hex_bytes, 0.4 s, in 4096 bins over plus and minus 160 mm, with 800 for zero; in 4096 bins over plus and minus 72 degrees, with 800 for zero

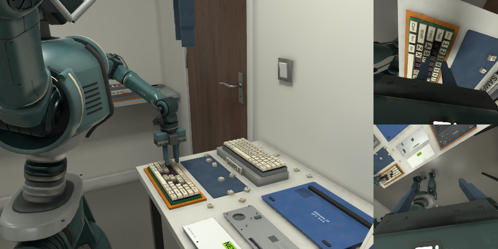R -7 48 600, 0 100 0, 10 0 -99, 110. L -89 542 1199, 0 100 0, 92 0 39, 28. Base. Camera 599, -2 32 95, 100 6 0

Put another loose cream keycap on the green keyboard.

800800800800800800000919D7684780380073ABE5800800800
